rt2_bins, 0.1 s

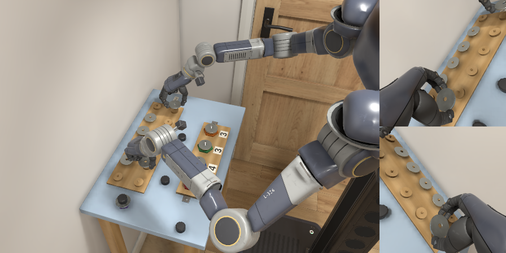R 604 -192 75, 1 0 -100, 93 38 1, 42, tips 15 18 125, 24 75 125, 6 74 125, -10 41 57, -22 40 52. L 603 106 76, 1 0 -100, -89 46 -1, 42, tips 15 -18 124, 23 -75 125, 6 -75 125, -10 -41 58, -21 -41 53. Base. Camera 257 710 935, 21 -67 -72, -95 -30 0

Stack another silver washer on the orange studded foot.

0 113 133 128 128 127 132 183 128 128 128 128 128 128 128 128 128 128 128 128 128 128 128 113 120 128 128 127 126 182 128 128 128 128 128 128 128 128 128 128 128 128 128 128 128 128 128 128
